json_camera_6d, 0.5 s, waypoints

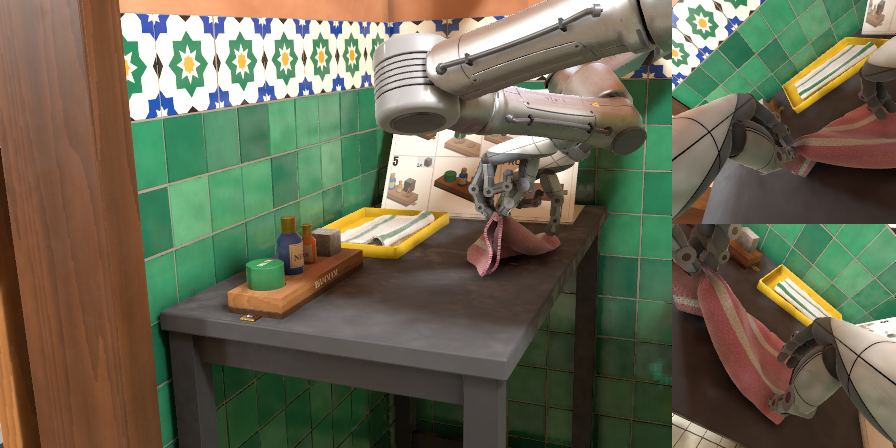R 349 6 1378, 4 97 22, -90 -6 44, 48, tips 13 18 134, 25 82 135, 7 83 135, -11 43 71. L 265 -20 1234, -12 95 29, 89 23 -39, 1, tips 19 -50 132, 26 -67 135, 5 -66 135, -11 -46 60. Base. Camera 1186, -4 -97 -22
{"right": {"position": [0.349, 0.006, 1.378], "rotation": [-0.438, 0.214, -0.873, -0.898, -0.064, 0.435], "gripper": 0.048, "thumb": [0.013, 0.018, 0.134], "index": [0.025, 0.082, 0.135], "middle": [0.007, 0.083, 0.135], "ring": [-0.011, 0.043, 0.071]}, "left": {"position": [0.265, -0.020, 1.234], "rotation": [0.434, -0.213, 0.875, 0.893, 0.227, -0.388], "gripper": 0.001, "thumb": [0.019, -0.050, 0.132], "index": [0.026, -0.067, 0.135], "middle": [0.005, -0.066, 0.135], "ring": [-0.011, -0.046, 0.060]}, "base": [0.000, 0.000, 0.000]}

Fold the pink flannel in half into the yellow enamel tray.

{"right": {"position": [0.310, -0.005, 1.399], "rotation": [-0.437, 0.214, -0.874, -0.899, -0.063, 0.434], "gripper": 0.046, "thumb": [0.013, 0.019, 0.134], "index": [0.026, 0.083, 0.135], "middle": [0.007, 0.081, 0.135], "ring": [-0.011, 0.044, 0.070]}, "left": {"position": [0.265, -0.019, 1.235], "rotation": [0.435, -0.212, 0.875, 0.893, 0.227, -0.389], "gripper": 0.000, "thumb": [0.023, -0.081, 0.113], "index": [0.022, -0.046, 0.127], "middle": [0.005, -0.048, 0.125], "ring": [-0.011, -0.046, 0.060]}, "base": [0.000, 0.000, 0.000]}
